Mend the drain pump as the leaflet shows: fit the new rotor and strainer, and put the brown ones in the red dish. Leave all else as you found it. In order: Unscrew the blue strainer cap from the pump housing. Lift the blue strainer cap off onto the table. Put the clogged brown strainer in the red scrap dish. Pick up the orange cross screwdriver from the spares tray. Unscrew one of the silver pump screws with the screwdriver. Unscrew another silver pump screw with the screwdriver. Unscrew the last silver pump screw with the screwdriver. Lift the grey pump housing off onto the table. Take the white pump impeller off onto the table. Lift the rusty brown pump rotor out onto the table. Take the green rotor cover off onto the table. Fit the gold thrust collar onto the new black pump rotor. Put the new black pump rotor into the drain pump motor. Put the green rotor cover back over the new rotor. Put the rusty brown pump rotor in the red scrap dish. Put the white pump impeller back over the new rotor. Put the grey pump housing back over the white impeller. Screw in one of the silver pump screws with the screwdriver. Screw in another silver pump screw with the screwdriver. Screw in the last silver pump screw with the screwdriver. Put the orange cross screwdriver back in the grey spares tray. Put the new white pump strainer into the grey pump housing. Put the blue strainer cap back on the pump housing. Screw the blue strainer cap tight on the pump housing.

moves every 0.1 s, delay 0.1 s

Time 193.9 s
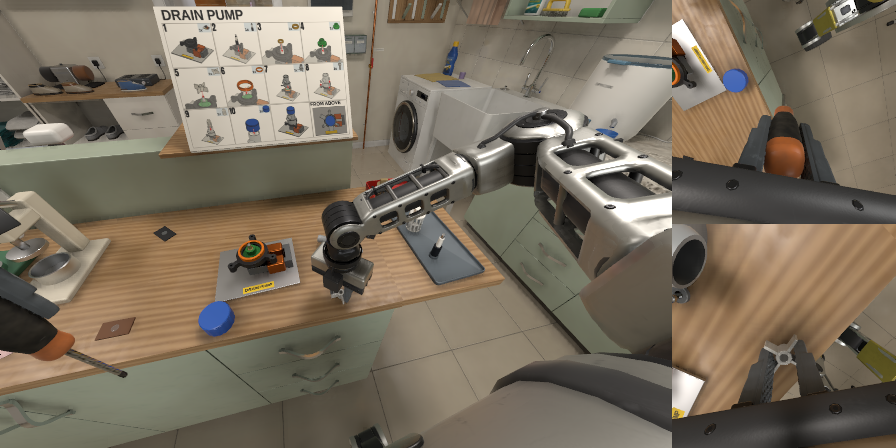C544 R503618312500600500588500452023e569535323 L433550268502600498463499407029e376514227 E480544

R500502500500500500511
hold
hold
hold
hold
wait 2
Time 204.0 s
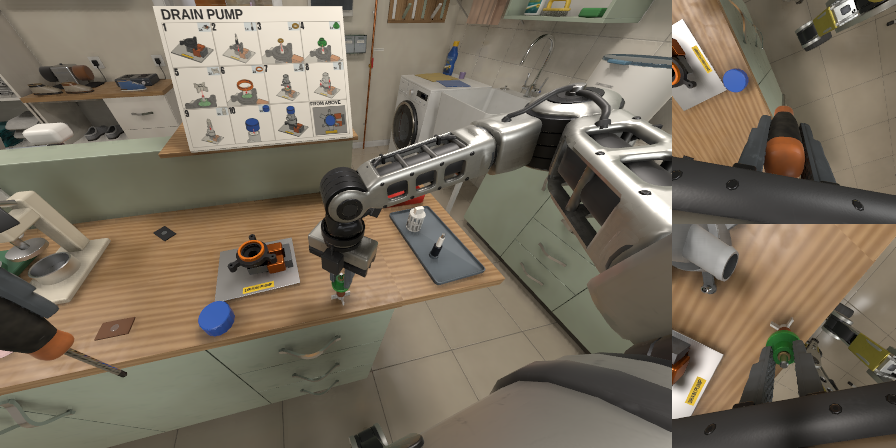C544 R503602312500600500588500452021e572528322 L433549268502600498463499407029e376514227 E480544

R500489500
R500484500
R500480500
R500477500
R497476499
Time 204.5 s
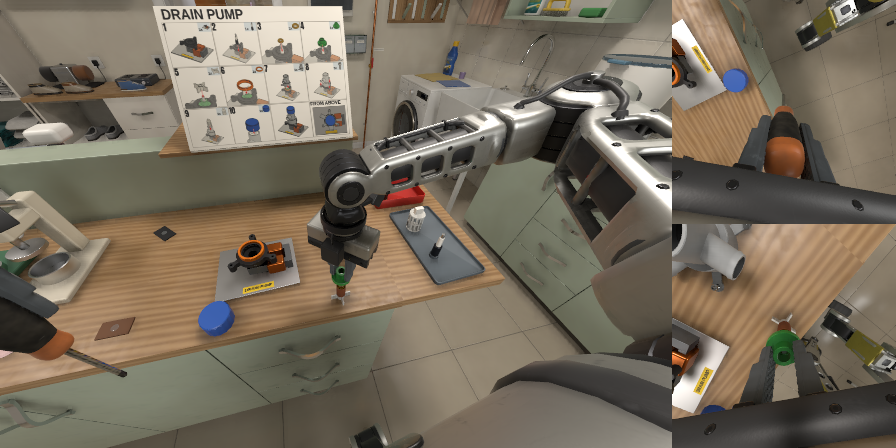C544 R503593312500600500588500452021e573524321 L433549268502600498463499407029e376514227 E480544

R482485494e481490504
R464497489e459493508
R454507487
R454512486
R464522489
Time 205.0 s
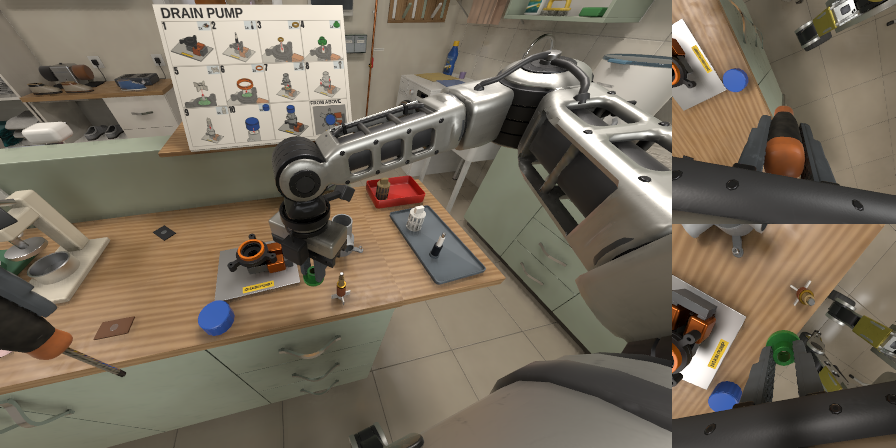C544 R485591307500600500588499452021e553522324 L433549268502600498463499407029e376514227 E480544

R475532492
R487539496
R496539499
R500532500e497514500
R500524500
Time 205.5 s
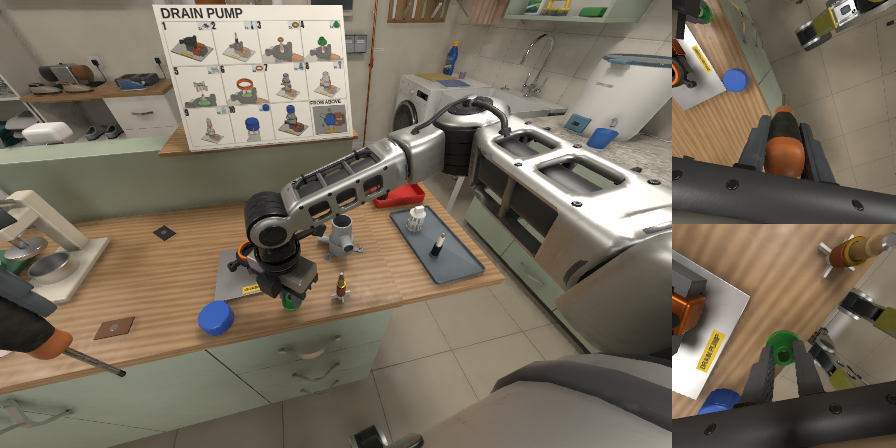C544 R478611304500600500588500452021e544532324 L433549268502600498463499407029e376514227 E480544

R500516501
R501511501
R501505500
R500502500500500500511
R500500500
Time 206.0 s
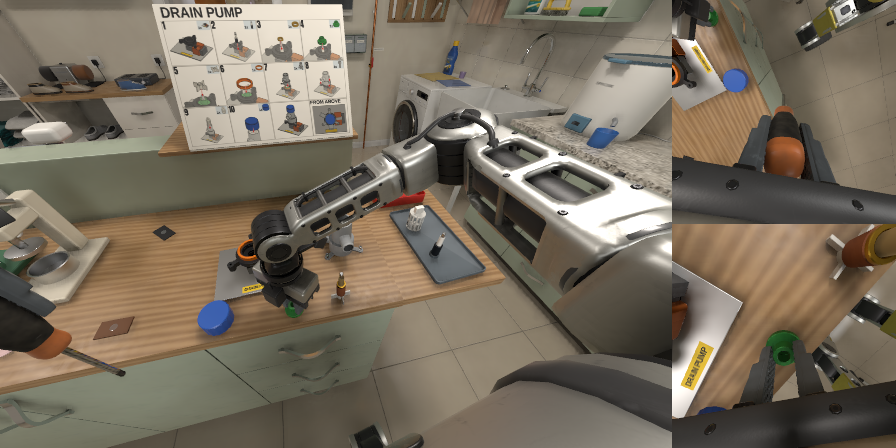C544 R478615305500600500588500452032e543535324 L433549268502600498463499407029e376514227 E480544

hold
hold
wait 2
R500489500
R500477500
R501465500
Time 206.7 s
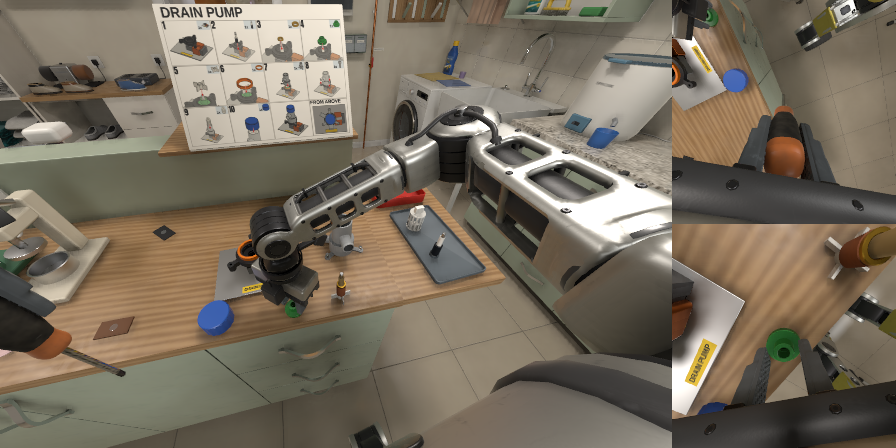C544 R478610305500600500588500452032e544532324 L433549268502600498463499407029e376514227 E480544

R503458501
R513459504
R526466507500500500497e529479499
R538478511e541483497
R545491514
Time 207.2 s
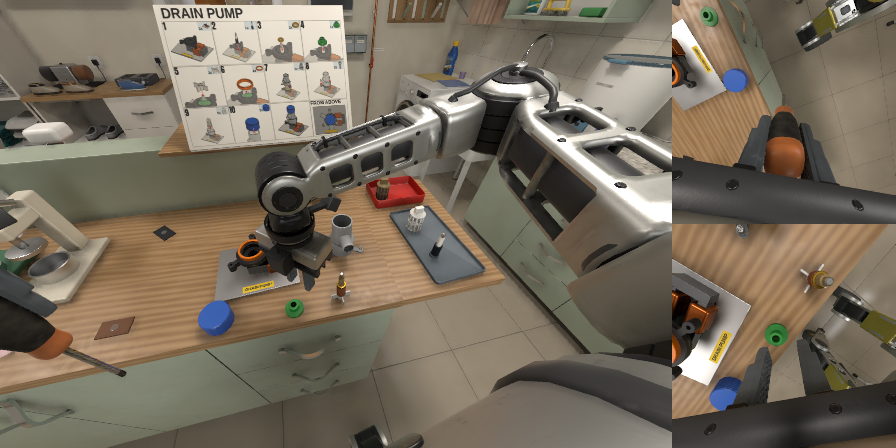C544 R488591308499600500588501452029e558522324 L433549268502600498463499407029e376514227 E480544

R542502513
R534508510
R519513505
R506515502
R500510501
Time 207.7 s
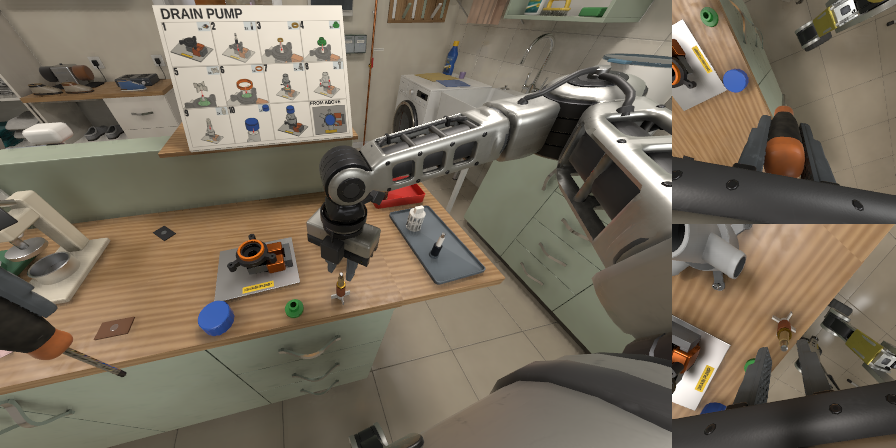C544 R503596312499600500588501452029e573525321 L433549268502600498463499407029e376514227 E480544

R500504500
hold
hold
R500506500
R500513500
R500515500500501500500
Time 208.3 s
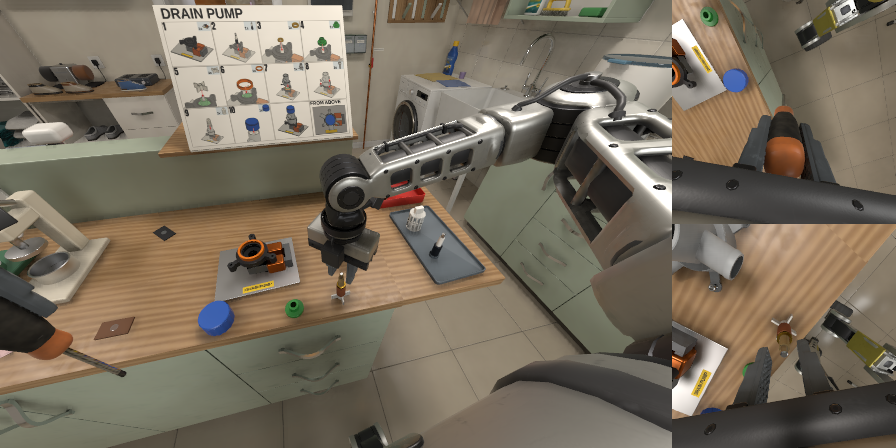C544 R503599312500600500588500452029e573527322 L433549268502600498463499407029e376514227 E480544

R500514500
R500512500
R500510500
R500505500
hold
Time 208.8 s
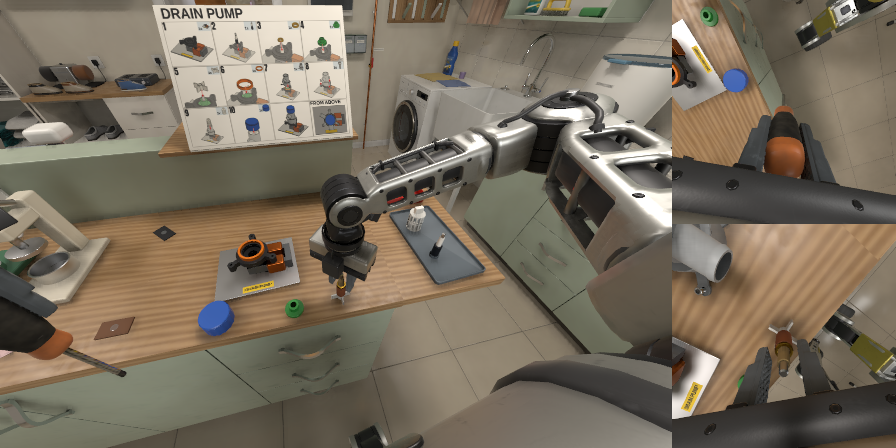C544 R503605312500600500587500451029e572530322 L433549268502600498463499407029e376514227 E480544

hold
R500500500500500500471
hold
hold
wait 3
R500496500
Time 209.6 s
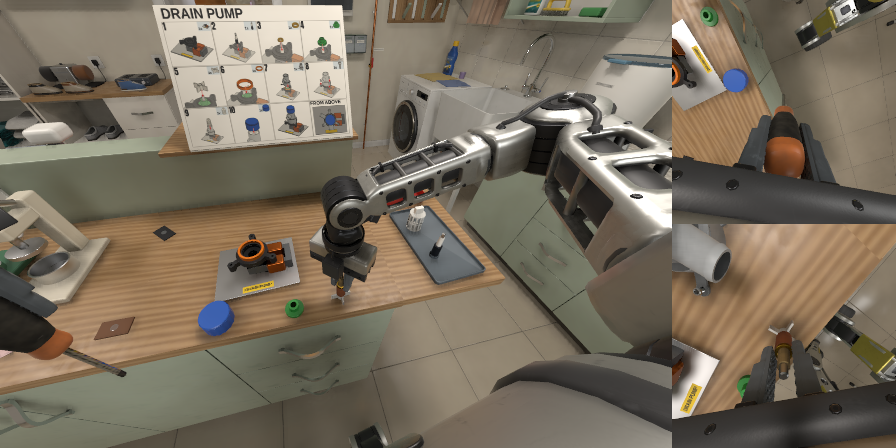C544 R503605312500600500587500451018e572530322 L433549268502600498463499407029e376514227 E480544

R500491500
R500485500e500490499
R500481500e501487499
R501479500e501488498
R501479500
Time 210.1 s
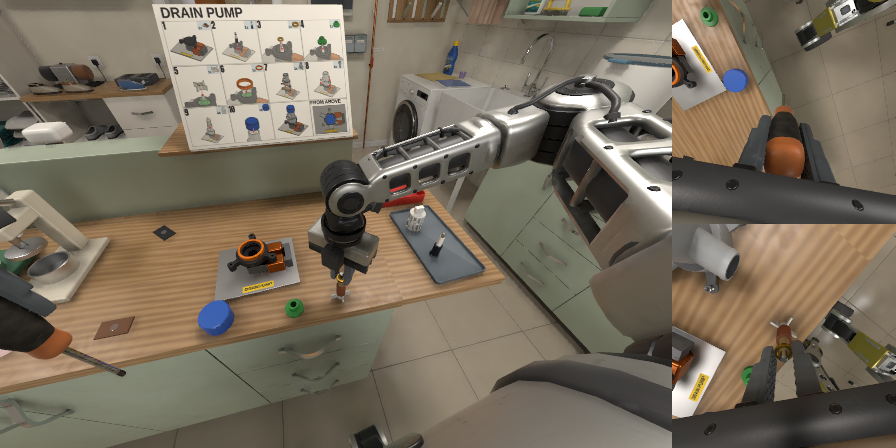C544 R503597312500600500587500452018e573524322 L433549268502600498463499407029e376514227 E480544

R500482500
R500486500
hold
R500498500
hold
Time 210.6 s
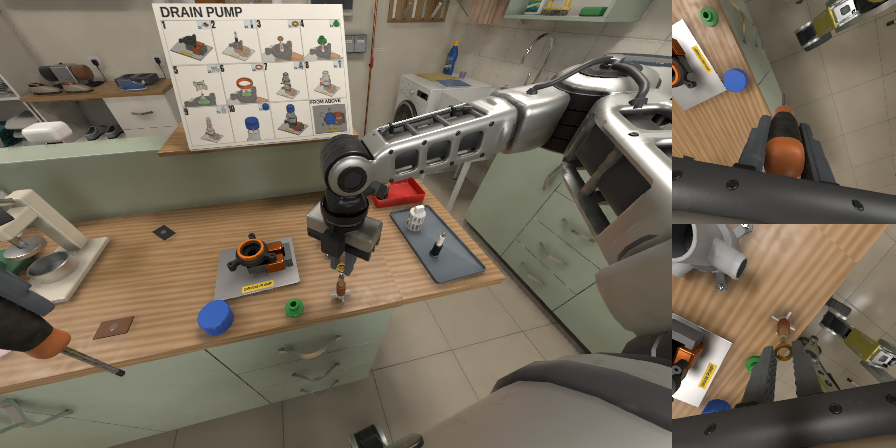C544 R503590312500600500587500451018e574521321 L433548268502600498463499407029e376514227 E480544

hold
R510499505
R522498511
R535497516
R544497520e543499479
R548498522
